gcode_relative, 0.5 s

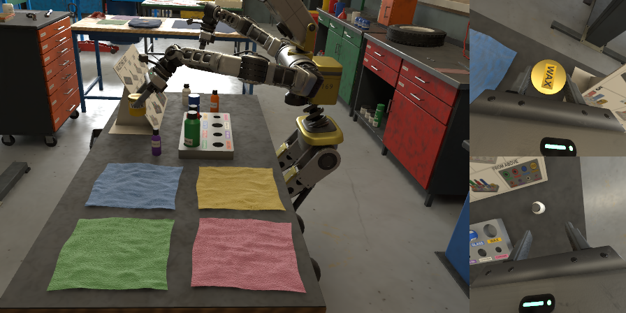R 453 -232 1044, 26 0 -97, 0 -100 0, 66. L 660 274 1001, 65 15 -74, 23 -97 0, 59. Base. Camera 422 1596 1474, -8 -89 -46, -100 6 6

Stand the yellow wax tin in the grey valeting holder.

T2 G91 G1 X-57.4 Y-43.0 Z35.0 A0.0 B0.0 C0.0 S55.5
